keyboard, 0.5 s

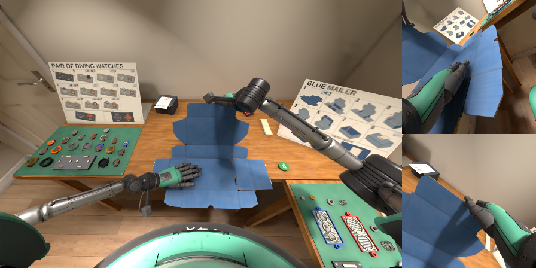R 103 356 409, -3 99 15, 0 -15 99, 0, tips 63 95 80, 23 80 104, 5 82 111, -13 78 106, -31 65 90. L -87 612 229, 26 96 13, -87 29 -39, 31, tips 55 -104 75, 26 -144 96, 4 -155 100, -18 -145 97, -40 -122 85. Base. Head 0 48. Camera 1449, 0 75 66, 100 0 0

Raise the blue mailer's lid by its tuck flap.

R> d1 r15 s77 thumb -1 1 0 index 0 -3 -1 ring 0 -3 0 little -1 3 0 L> x15 index 0 1 2 middle 0 1 1 ring 0 0 1
